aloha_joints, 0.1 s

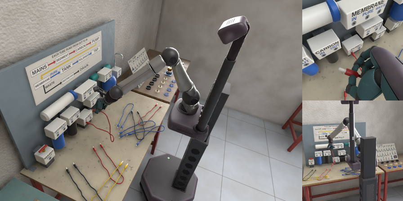R joints -35 37 4 90 -47 36 137, 579 324 310, 25 48 -84, 61 -75 -25, 0, tips 17 36 105, 18 57 107, 6 45 62, -10 44 55, -22 42 50. Torso joints 779. Base. Camera 40 1081 1161, 20 -76 -62, -92 -36 14
[-0.619, 0.637, 0.064, 1.575, -0.826, 0.636, 2.399, 0.00, 0.017, 0.036, 0.105, 0.018, 0.057, 0.107, 0.006, 0.045, 0.062, -0.010, 0.044, 0.055, -0.022, 0.042, 0.050, 0.779, 0.000, 0.000, 0.000]

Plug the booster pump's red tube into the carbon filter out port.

[-0.649, 0.808, 0.010, 1.317, -0.701, 0.853, 2.586, 0.00, 0.020, 0.052, 0.096, 0.022, 0.039, 0.095, 0.006, 0.045, 0.062, -0.010, 0.044, 0.055, -0.022, 0.042, 0.049, 0.778, 0.000, 0.000, 0.000]
